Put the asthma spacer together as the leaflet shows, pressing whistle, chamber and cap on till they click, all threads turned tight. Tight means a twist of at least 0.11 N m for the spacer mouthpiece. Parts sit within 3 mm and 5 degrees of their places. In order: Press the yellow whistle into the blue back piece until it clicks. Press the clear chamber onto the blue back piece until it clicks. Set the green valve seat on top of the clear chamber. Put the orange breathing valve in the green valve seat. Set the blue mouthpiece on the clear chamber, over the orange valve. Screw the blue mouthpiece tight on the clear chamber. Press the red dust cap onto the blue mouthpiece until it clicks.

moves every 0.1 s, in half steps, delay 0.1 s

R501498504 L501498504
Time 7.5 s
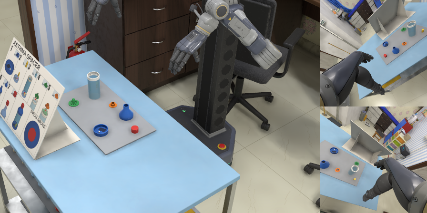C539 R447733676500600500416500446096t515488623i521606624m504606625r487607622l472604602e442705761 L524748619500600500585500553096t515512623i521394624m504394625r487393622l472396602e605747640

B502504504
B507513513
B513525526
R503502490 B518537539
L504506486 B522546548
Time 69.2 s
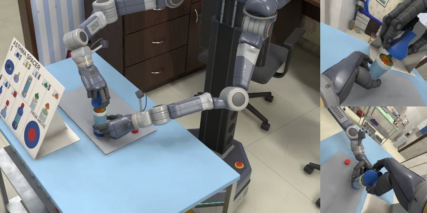C539 R446775596500600500561500421051t515513624i524579625m506579625r490542556l478542551e446731689 L447802595428541557562500579032t515486624i515422626m506456574r490460566l479461560e574781612

Lt500496500i500506499
Lt501485498i502518497m500500498r500500498l500500498
Lt502475495i503527494m500500497r500500497l501500497
Lt502471493i503528493m500500497r500500497
L502502500t502470492i503529492m500500497r500500497l501499497
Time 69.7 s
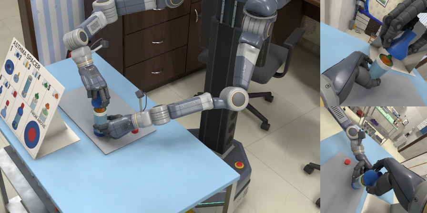C539 R446775596500600500561500421051t515513624i524579625m506579625r490542556l478542551e446731689 L447802595428541557562500579029t515484624i515424625m506456572r490460564l479461558e574781612

Lm500500497r500500497
Lm500500497r500500497l500500498
Lm500500497r500500497l500500498
hold
Lm500500497r500499497l500499498
R504506501
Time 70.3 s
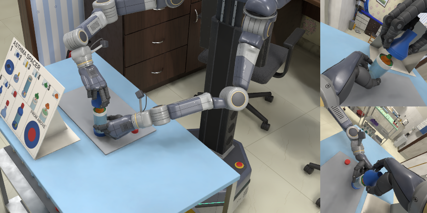C539 R446775596500600500561500421051t515513624i524579625m506579625r490542556l478542551e446731689 L447802595428540557562500578028t516483624i514424625m506456567r490460559l479460554e574781612

R504518501499500504500 Lt501471493m500500497l500499498
R504528501
R502532500 Lm500499498r500499499
R502528502
R502518502
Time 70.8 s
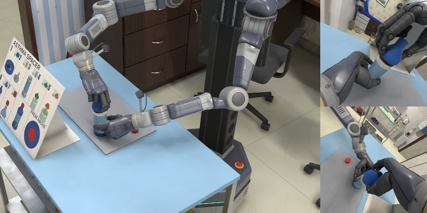C539 R446780596499600500561501421051t515513624i524579625m506579625r490542556l478542551e446734689 L447802595428540557562500578028t515483624i514424625m506456563r490459557l478459552e574781612

R502510500 Lt501470492r499498499l500499499
hold
hold
L502502502
hold
R502500502500520500500t501512499i499494500r500501500
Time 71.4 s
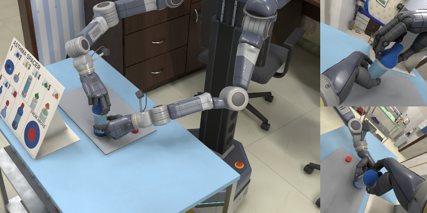C539 R446783596499600500561501421052t515512624i524579625m506579625r490542556l478542551e446736689 L447802595428540557562500579028t515483624i514424625m506455563r490457556l478458551e574781612

R502500502500554500500t501513499m501494499e480492542
R500502502498576502500
R502502502498580502500
R502502502498576500500
R502502502498576500500
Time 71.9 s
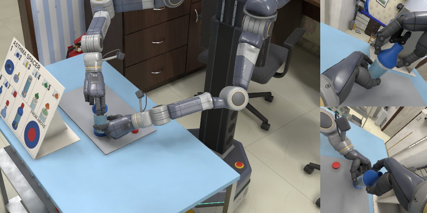C539 R446783596498600500510500400051t515513624i523579626m507579626r490543556l478542551e442732699 L447802595428540557562500579028t515483624i514424625m506455563r490457556l478458551e574781612

R502502500498576500500
R502502500500578500500 Lt500471492
R502502500500584500500
R502502502498592500500
R502502502498596500500e532490428
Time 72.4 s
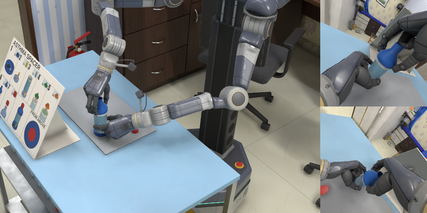C539 R446783596499600500440499420051t515513624i523579626m507579626r490543556l478542551e443724695 L447802595428540557562500579028t515483624i514424625m506455563r490457556l478458551e574781612

R500502500500596500500
R502500500500598502500
R502500502500598502500e561508411
R502502502500598500500t503513499i499494499m499494498
R502500502500588500500
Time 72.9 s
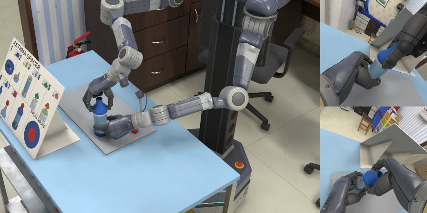C539 R446783596498600499400498498052t514512624i523579626m507579626r490543556l478542551e454724675 L447802595428540557562500579028t515483624i514424625m506455563r490457556l478458551e574780612

R504500503502554500500
hold
hold
R501500504500502500500t502512499m500495499
R502500502500508500500t501506500i500497500m500497500
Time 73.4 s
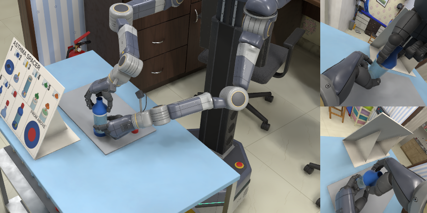C539 R446783596498600500405499531052t516512624i523579625m506579625r490543556l478542551e463726665 L447802595428540557562500579028t515483624i514424625m506455563r490457556l478458551e574780612

R502500502500514500500t499500500i500501500m500501500
Rt500498500i500502500m500502500
R502500502500496500500t500497500i500503500m500503500
R500500502502458500500t501496500i500504500m500503500e468488528
R500500500502420500500t500496500i500505500m500505500r500498502l500499502
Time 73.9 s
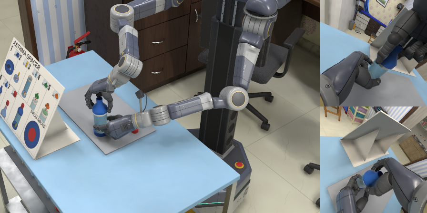C539 R446784596499600500405499531057t515510624i523582626m506582625r490543556l478542551e464726665 L447802595428540557562500579028t515483624i514424625m506455563r490457556l478458551e574780612

R500500502502402500500t500498500i500503500r500497504l500499503
R499498504500398500500r500498507l500499505e436488584
R502498502500398500500l501499504
R502498502502400500500r500500504e454500583
R502498502502402498500r500500502l500500502
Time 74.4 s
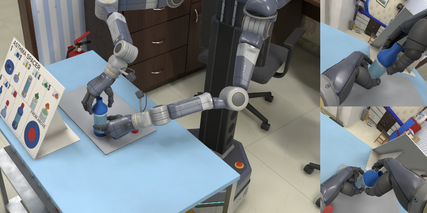C539 R446784596498600501424499435064t515507624i523586626m506586625r490540563l478540556e445723689 L447802595428540557562500579028t515483624i514424625m506455562r490457556l478458551e574781612

R502498500500404498500r500500502l500500502e473508563
R500498500498412498500r500500502
R498498500500422500500e490520529
R500500500500426500500 Le499500494
R500496498500426500500l501499501
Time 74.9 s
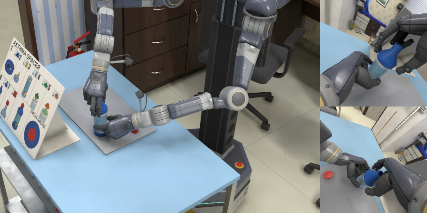C539 R446784596498600500486500401064t515507624i523586626m506586625r490540566l478540558e441726700 L446802595428540557562500579028t515483624i514424625m506455563r490457556l478458551e574781612

R500498500500426500500
R502502502502420500500
R502500502502414500500
R502498500500420500500l500500501
R504498501500452500500
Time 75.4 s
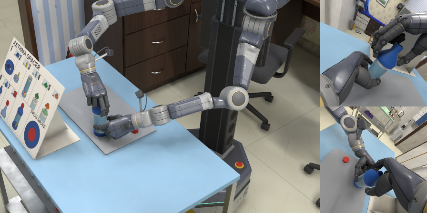C539 R446784596499600500562501421064t515507624i523586626m506586625r490540566l479539559e446736689 L446802595428540557562500579028t515483624i514424625m506455563r490457556l478458551e574780611

hold
R500498502500498502500
hold
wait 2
Lt499470492
R504500501
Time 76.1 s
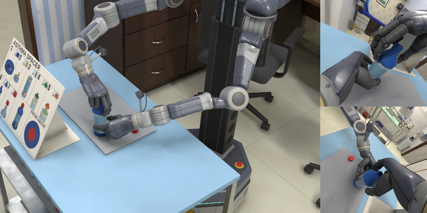C539 R446783596498600500567501426064t515507624i523586626m506586625r490540566l479539560e447735687 L446802595428540557562500579028t515483624i514424625m506455563r490457556l478458551e574780611

hold
hold
R502500500500502500500t500502500i500499500m500498500
R502500500500504500500t500505500i500496500m500495500
R502498502500504500500
